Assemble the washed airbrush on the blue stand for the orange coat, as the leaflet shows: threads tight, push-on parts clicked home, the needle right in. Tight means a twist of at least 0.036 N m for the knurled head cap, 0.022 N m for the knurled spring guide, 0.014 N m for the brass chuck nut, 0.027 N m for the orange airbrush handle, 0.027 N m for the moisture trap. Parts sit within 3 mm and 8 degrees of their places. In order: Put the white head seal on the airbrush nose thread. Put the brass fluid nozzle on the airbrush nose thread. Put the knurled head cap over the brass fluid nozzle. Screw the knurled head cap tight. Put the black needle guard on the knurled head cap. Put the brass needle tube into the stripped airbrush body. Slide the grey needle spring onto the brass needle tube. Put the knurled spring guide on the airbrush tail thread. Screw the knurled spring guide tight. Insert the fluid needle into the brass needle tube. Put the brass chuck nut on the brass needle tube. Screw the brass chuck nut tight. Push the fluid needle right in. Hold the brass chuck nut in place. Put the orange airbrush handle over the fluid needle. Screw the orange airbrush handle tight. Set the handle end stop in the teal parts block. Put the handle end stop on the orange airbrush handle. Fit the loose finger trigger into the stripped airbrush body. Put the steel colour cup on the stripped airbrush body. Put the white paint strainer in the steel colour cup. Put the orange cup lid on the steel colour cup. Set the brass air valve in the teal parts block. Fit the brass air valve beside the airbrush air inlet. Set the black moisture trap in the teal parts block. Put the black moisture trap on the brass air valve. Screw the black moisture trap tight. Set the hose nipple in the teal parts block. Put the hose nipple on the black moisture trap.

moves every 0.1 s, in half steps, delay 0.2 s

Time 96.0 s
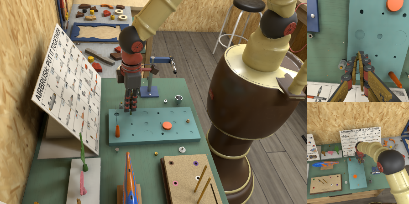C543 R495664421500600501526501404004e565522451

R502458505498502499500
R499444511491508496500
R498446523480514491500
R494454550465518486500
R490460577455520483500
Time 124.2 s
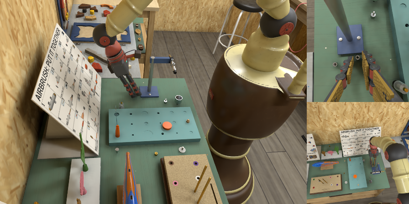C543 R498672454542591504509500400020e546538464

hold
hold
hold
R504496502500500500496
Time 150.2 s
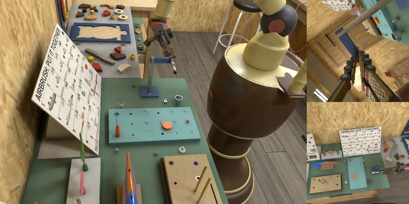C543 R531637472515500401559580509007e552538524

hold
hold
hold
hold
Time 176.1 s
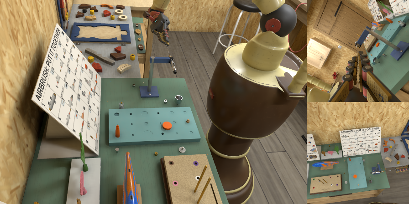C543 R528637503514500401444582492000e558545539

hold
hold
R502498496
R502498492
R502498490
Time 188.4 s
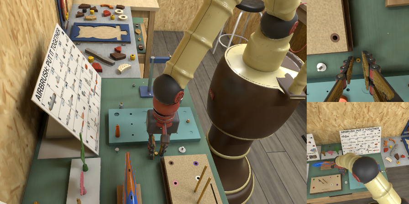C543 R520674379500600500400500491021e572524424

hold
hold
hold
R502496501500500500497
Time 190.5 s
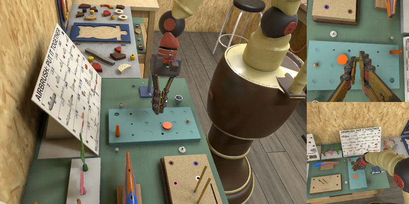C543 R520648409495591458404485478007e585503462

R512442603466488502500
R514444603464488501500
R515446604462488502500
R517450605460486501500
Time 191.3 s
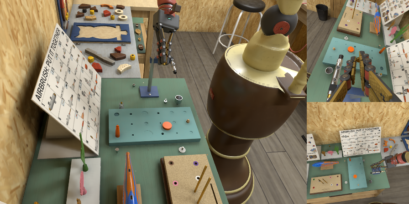C543 R524626451501558418409467476007e587504492

R521508611447484500500
R518530603450486499500
R512546592454488499500
R507558570465492499500
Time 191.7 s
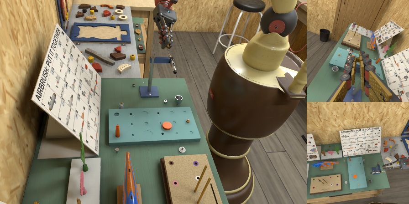C543 R527623471508531405411459479007e573518512

R504558544477494498500
R505542503
R507520475
R509506471501500498500
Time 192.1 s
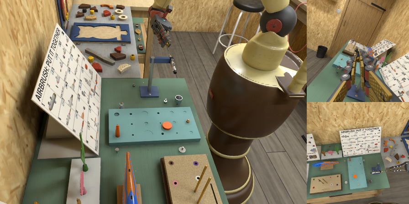C543 R528634490514501401412453487007e561541529

hold
hold
hold
R501498498
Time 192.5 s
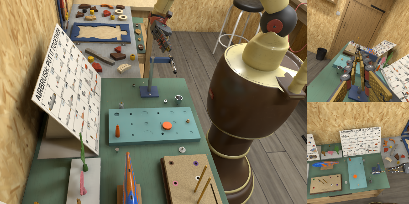C543 R529636486514500401412454488007e559543528

hold
hold
R503496495
R503498493
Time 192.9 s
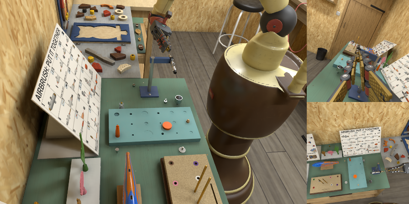C543 R529637487514500401412454488007e559544528

R503498493
hold
hold
hold
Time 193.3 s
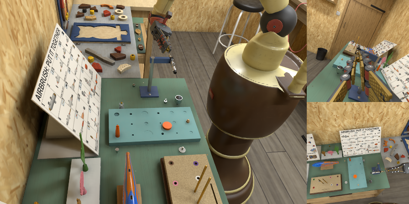C543 R529637486514500401412454488007e559543528

R504498497
R505500494
R506500492
R504498491
R503496493
R503496493
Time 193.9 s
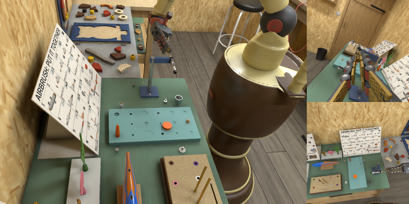C543 R530637485514500401412454488007e559543528

R503498493
R503498493
R503498493
R503496488
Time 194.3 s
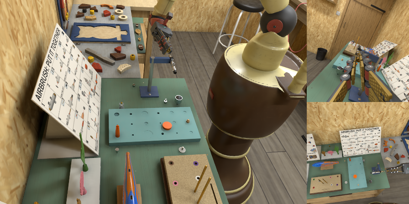C543 R530637484514500401412454488007e559543527

R504496486
R504496486
R505498485
R504496497
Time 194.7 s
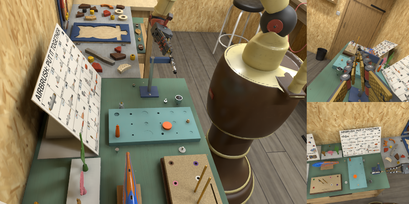C543 R530637482514500401412454488007e559543526

R504498497
hold
hold
hold
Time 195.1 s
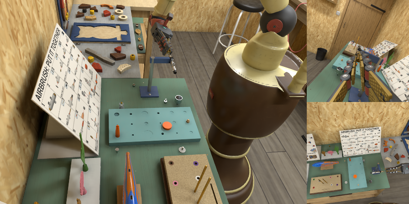C543 R530637482514500401412454488007e559543526

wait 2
R503498493
R503498488
R506498483
R506498478
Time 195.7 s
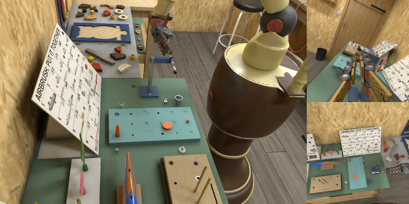C543 R530637482514500401412454488007e559543526

R502498496
R504498497
hold
hold
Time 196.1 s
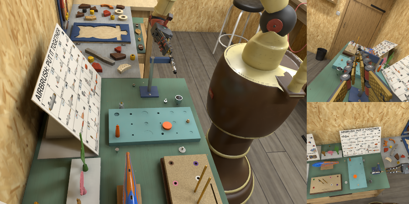C543 R530637482514500401412454488007e559543526

hold
hold
R504498497
R503498499
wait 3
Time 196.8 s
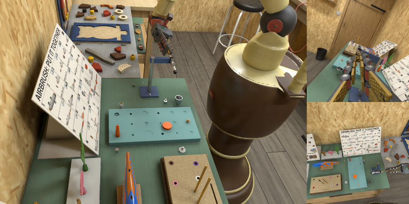C543 R530637482514500401412454488007e559543526

hold
hold
R504496502
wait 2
R503498499
hold
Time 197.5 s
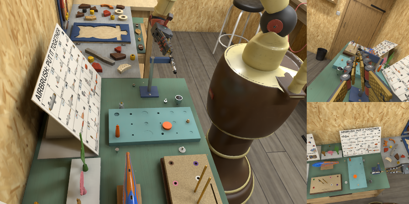C543 R530637483514500401412454488007e559543526

hold
R502496496
R504496491
R504496486
R505498485
R504498497
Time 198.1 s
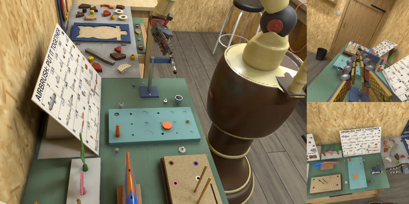C543 R530637482514500401412454488007e559543526

hold
hold
hold
hold
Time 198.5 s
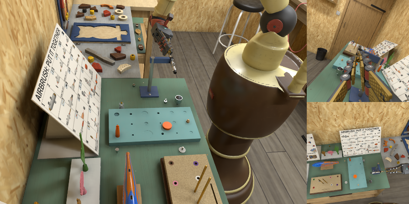C543 R530637482514500401412454488007e559543526

hold
hold
R503498495
hold
R503498493
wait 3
R504498491
hold
R506496492
R503494493
R502496492
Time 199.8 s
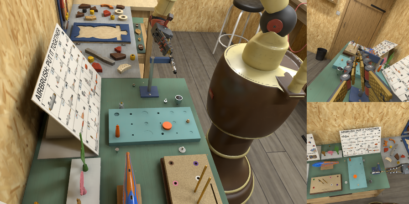C543 R530637482514500401412454488007e559543526

R500498491
R502500492
R503500493
R503502493
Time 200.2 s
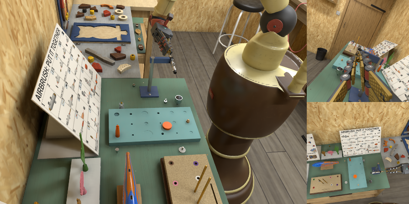C543 R530637482514500401412454488007e559543526

hold
R506500492
R506500492
R508500493
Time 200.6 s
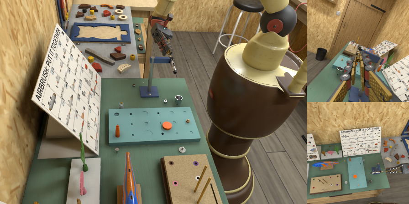C543 R530638482514500401412454488007e559543526

R508498493
hold
R508496493
R508494493
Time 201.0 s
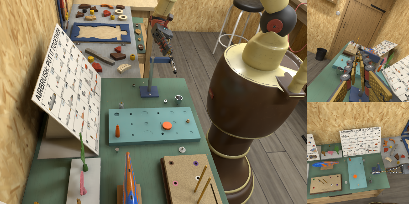C543 R530638482514500401412454488007e559543526

hold
R506494492
R503494493
R503494493
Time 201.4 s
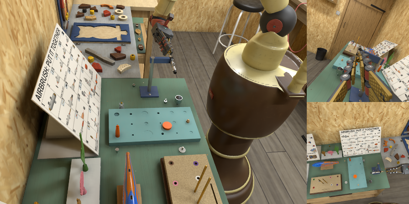C543 R531637482514500401412454488007e559542526

R503494493
R502494492
R500496491
R497498492
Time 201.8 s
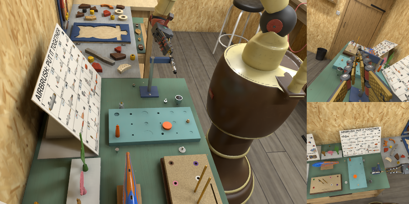C543 R531637482514500401412454488007e559542526

hold
R500500491
hold
R502502492
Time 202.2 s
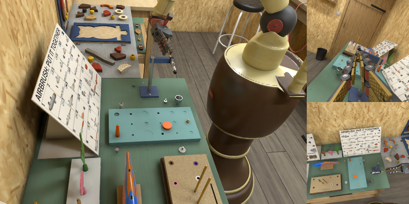C543 R530637482514500401412454487007e559543526

R502502492502500501500
R502502492
R503502493
R505504494
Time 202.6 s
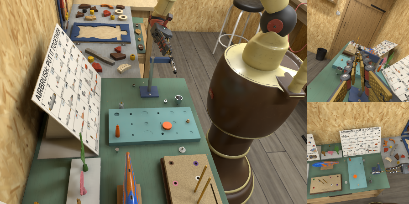C543 R530638482514500401412454487007e558543526

R506502492
R508500493
R510500493
R510500493
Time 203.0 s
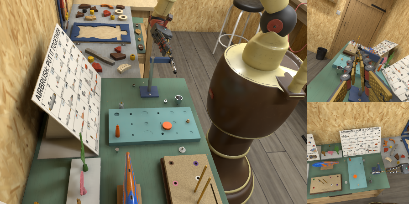C543 R530638482514500401412454487007e558543526

R510498493
R510498493
R511498492
R510498493
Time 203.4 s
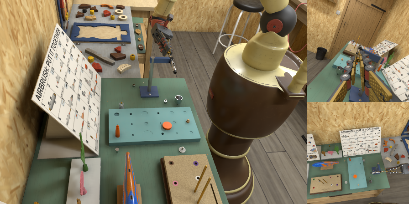C543 R530638482514500401412454488007e559543526

R510496493
R508494493
hold
R506494492
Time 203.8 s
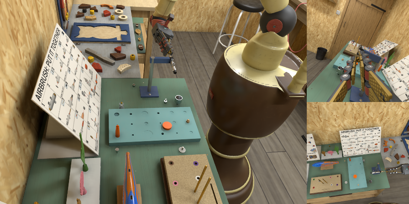C543 R531638482514500401412454488007e559543526

R506494492
hold
R503494493
R502494492
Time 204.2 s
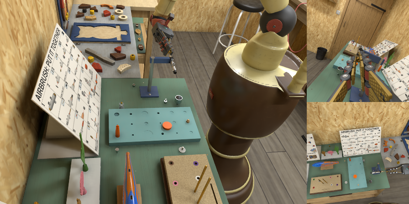C543 R531637482514501401412454488007e560542526

hold
R500496491
R497496492
R504498497
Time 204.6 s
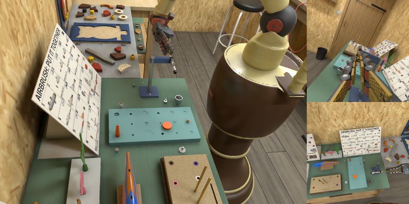C543 R531637482514501401412454487007e560542526

hold
hold
R504496497
hold
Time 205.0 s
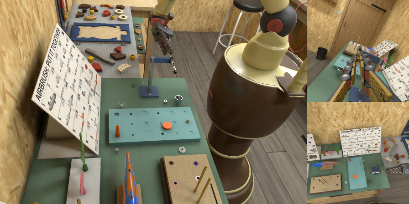C543 R531637482514501401412454487007e560542526

hold
R503498493
R503498488
R506498483
R502498496
R504498497
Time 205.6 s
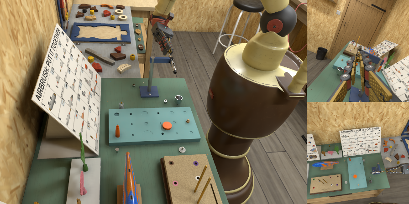C543 R531637482514500401412454487007e559542526

hold
hold
hold
hold
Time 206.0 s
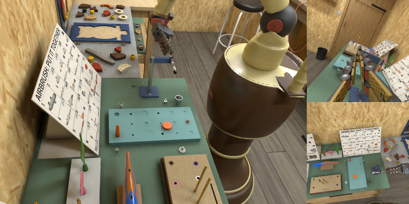C543 R531637482514500401412454487007e559542526

hold
hold
R503498493
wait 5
R505498494
hold
R503494493
hold
R503498493
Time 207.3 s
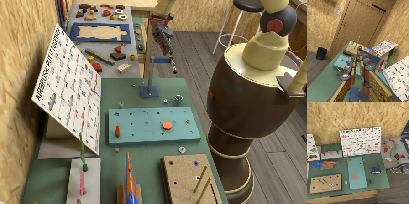C543 R531637482514500401412454487007e559542526

R502500492
R502500492
R502500492
R503502493
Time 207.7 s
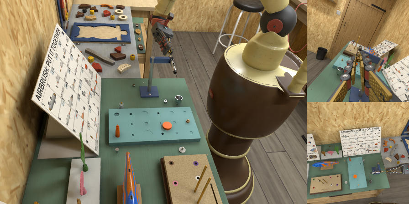C543 R531637482514500401412454487007e559542526

R505500494
R508500493
hold
R507498494
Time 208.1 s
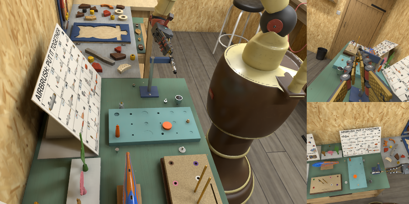C543 R531637482514500401412454487007e559542526

R508496493
R510494493
hold
hold
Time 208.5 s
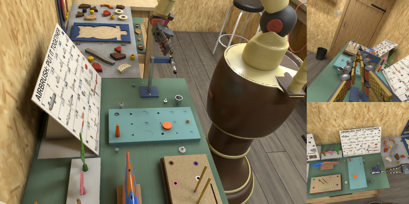C543 R531637482514500401412454487007e559542526

R503494493
hold
R502494492
R501494494
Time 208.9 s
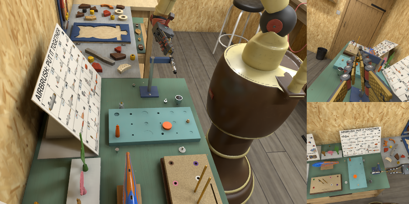C543 R531637482514501401412454487007e560542526

R499494493
R499498493
R499498493
R499498493
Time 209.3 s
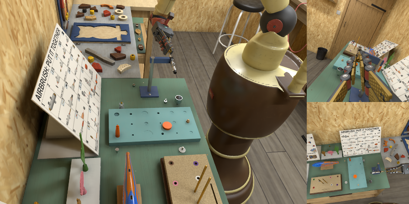C543 R531636482514501401412454487007e560541526

R500500491
hold
R502502492
hold
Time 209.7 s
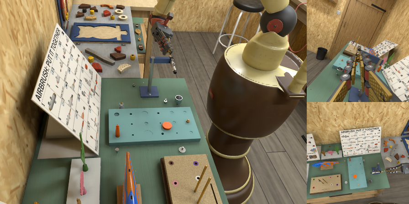C543 R530637482514501401412454487007e559542526

R503500493
R505500494
R505502494
hold
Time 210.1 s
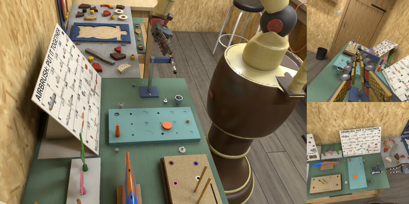C543 R530637482514500401412454487007e559542526

R508500493
R508498493
R508498493
R507498494
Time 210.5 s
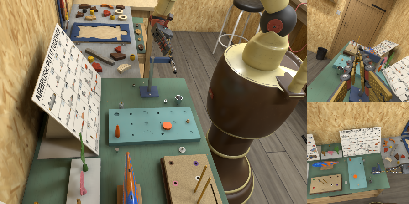C543 R531638482514500401412454487007e559543526

R510498493
R510496493
hold
R507494494
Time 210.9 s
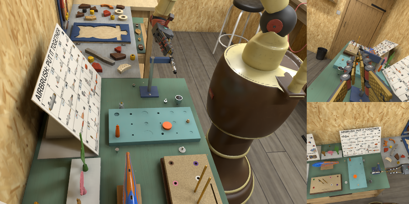C543 R531638482514500401412454487007e559542526

R508494493
R508494493
R508494493
R507494494
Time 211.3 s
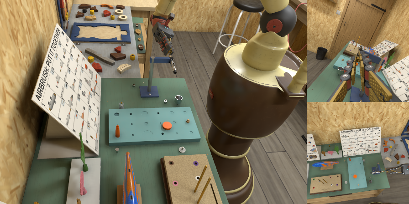C543 R531637482514501401412454488007e560542526

R508494493
hold
R508494493
R505492494
